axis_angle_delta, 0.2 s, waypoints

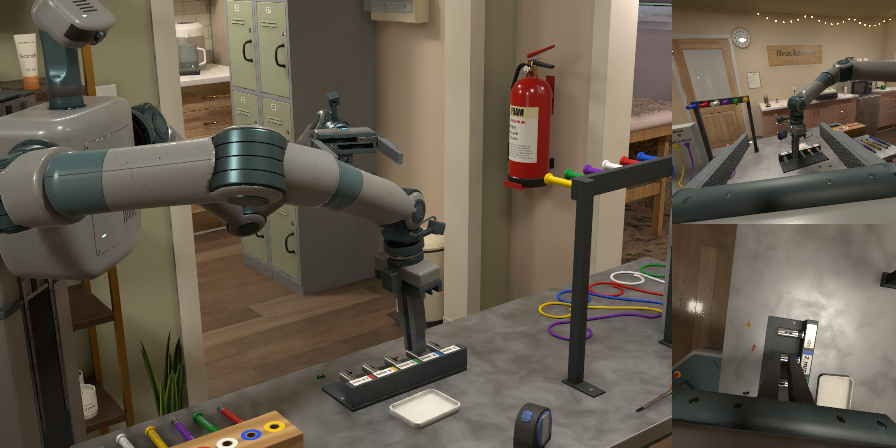R 687 -33 54, 9 8 -99, 71 -71 0, 12. L 556 265 319, 49 -87 -7, -87 -49 5, 128. Camera 846 -1427 718, -20 93 -30, 98 20 -3

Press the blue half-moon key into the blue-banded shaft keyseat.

right position: 0.0 -0.1 -0.1; rotation: 0.93 -0.36 0.01 0.6; gripper: 1.2
left position: 0.1 0.0 0.0; rotation: 0.79 -0.62 -0.05 0.1
